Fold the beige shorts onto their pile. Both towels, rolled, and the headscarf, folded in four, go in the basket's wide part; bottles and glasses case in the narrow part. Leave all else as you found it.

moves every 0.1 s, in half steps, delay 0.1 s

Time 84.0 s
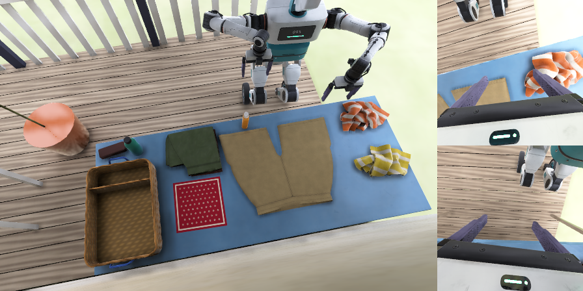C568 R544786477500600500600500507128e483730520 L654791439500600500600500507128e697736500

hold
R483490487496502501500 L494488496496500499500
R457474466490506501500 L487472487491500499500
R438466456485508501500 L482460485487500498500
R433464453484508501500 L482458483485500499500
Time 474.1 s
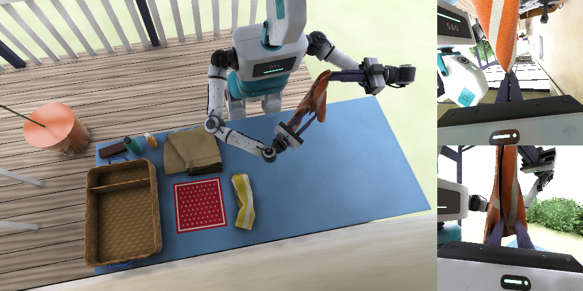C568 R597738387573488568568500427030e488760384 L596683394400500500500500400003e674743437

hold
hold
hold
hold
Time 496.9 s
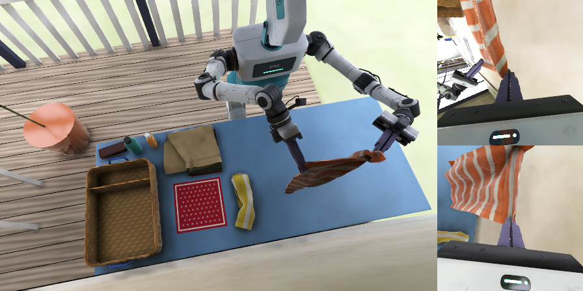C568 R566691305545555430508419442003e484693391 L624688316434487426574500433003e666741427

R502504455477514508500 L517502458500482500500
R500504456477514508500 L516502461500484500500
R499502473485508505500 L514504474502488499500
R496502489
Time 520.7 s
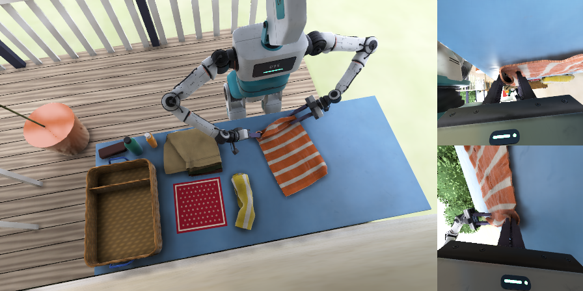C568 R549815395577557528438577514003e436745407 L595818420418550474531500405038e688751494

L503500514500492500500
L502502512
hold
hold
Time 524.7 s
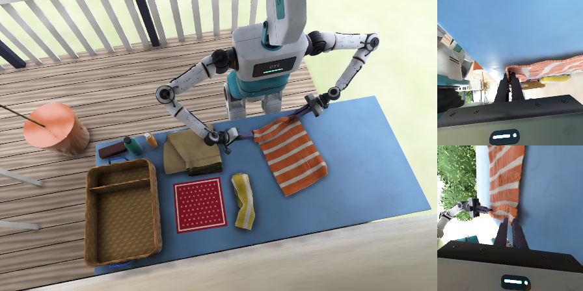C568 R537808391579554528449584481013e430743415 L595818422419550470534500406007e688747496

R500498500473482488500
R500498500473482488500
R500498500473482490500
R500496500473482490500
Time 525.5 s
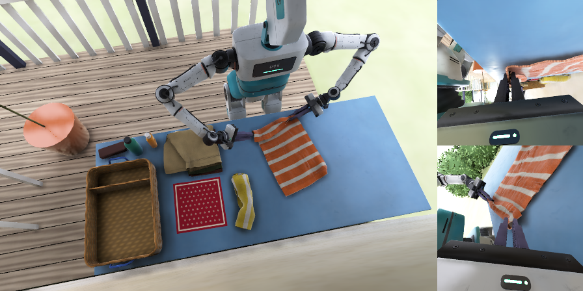C568 R536807391580553528475572436013e429744417 L595818422419550470534500406007e688747496

R500498500473482488500
R500498500473482488500
R498498501473482490500
R498498501473482490500
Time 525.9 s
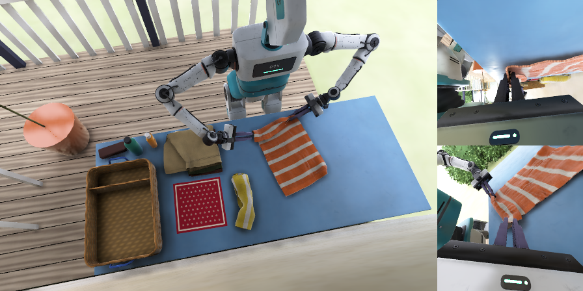C568 R536807391581552528491558419013e429744417 L595818422419550470534500406007e688747496

R500498500473482488500
R499496498473482488500
R499496498473482490500
R498498501473482490500
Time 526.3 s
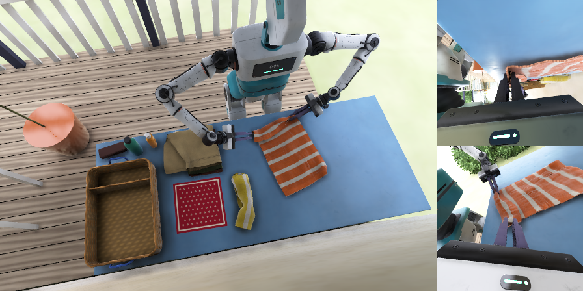C568 R536806390581551529507540409013e429744417 L595818422419550470534500406007e688747496

R498498501471482489500
R500498500471482489500
R500498500473482490500
R499498498473482490500
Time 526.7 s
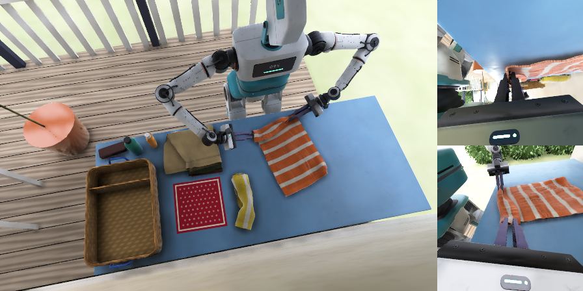C568 R536805391581551529523519404013e428745418 L595818422419550470534500406007e688747496

R497498499473482490500
R498498501475482489500
R500498500485490493500
R502500499495496498500
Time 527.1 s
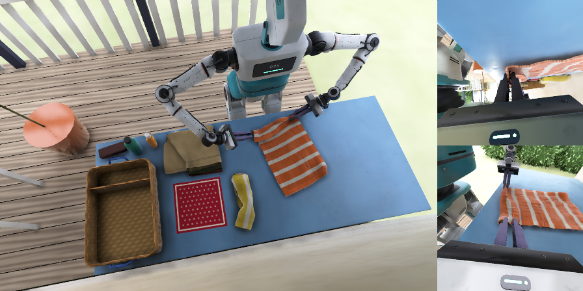C568 R536805390581550530534500406013e428746418 L595818422419550470534500406007e688747496

R500500500
hold
R503500501500502500540
R512504504500504500540
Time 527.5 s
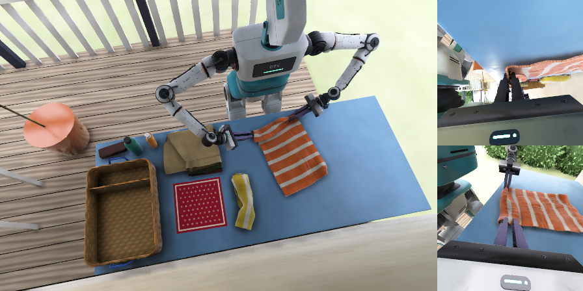C568 R536805390581550530534500406013e429746418 L595818422419550470534500406007e688747496

R520510508501506502540
R524512509500506500540
R525512511500506500540
R525512511500506500540
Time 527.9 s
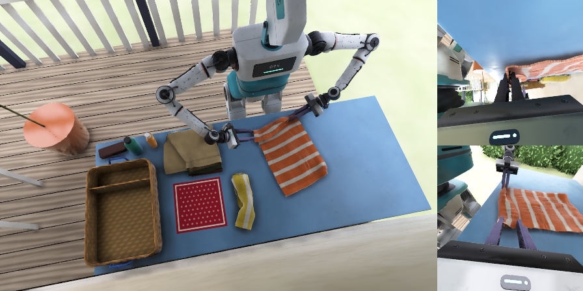C568 R541807392582550526530500405054e429747417 L595818422419550470534500406007e688747496

R526512508500506500540
R523518507500504500521e510504486
R518524504500502500500
R516526503
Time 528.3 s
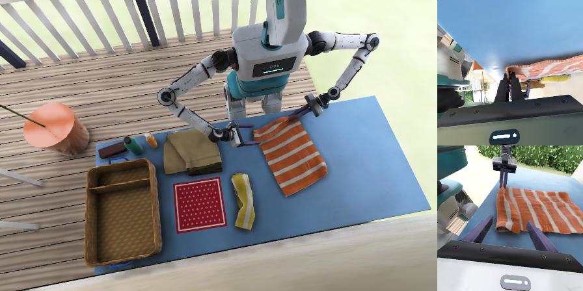C568 R546811394583550524527500404096e431748415 L595818422419550470534500406007e688747496

R516526505500502500500
R516526503
R516526503
R509516501
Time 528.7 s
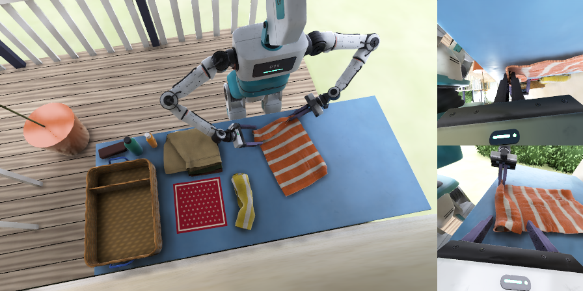C568 R549817395583550523527500404096e433752412 L595818422419550470534500406007e688747496

hold
R500500500
hold
R500500500500500500468
R498500507500498500500
R498500511500494500500
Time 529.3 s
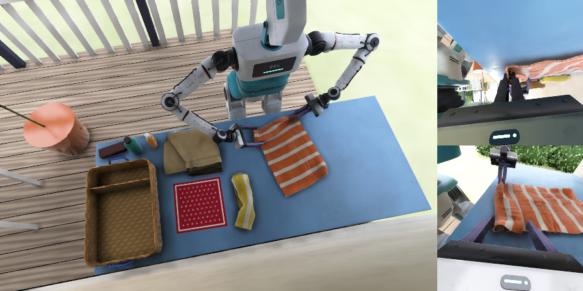C568 R550818395583550523527500404094e434752412 L595818422419550470534500406007e688747496

R499500509
hold
hold
hold
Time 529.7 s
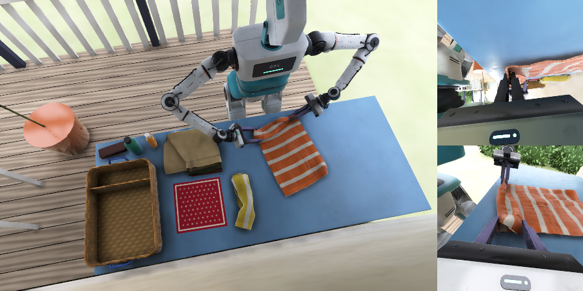C568 R549818397583550525529500404064e434752412 L595818422419550470534500406007e688747496

hold
hold
R498500511500496500490
R496500518500492500490
R498500513500494500490
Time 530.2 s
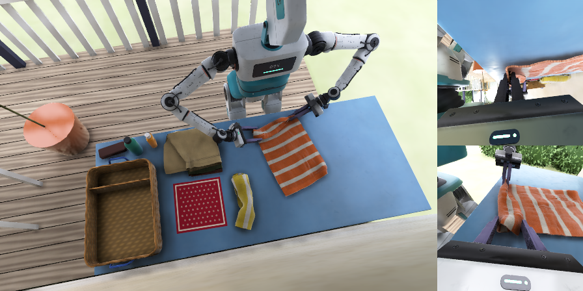C568 R549818399582550528532500405064e433752412 L595818422419550470534500406007e688747496

hold
hold
R500500500500500500490
R500500500500500500490
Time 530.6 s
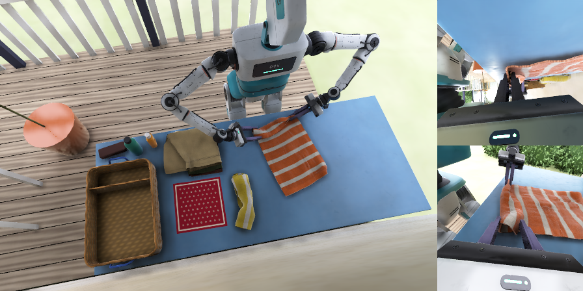C568 R549818399582550528533500406044e434752412 L595818422419550470534500406007e688747496

R500500500500500500494
hold
hold
R499500509500496500490
R497500516500492500490
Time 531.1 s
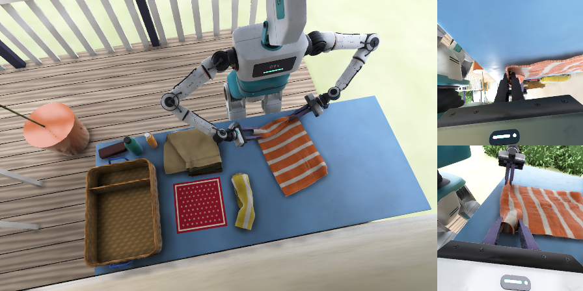C568 R549817400581550529534500406034e434752412 L595818422419550470534500406007e688747496

R498500511500494500490
R499500504500498500490
R500502500500500500494
hold
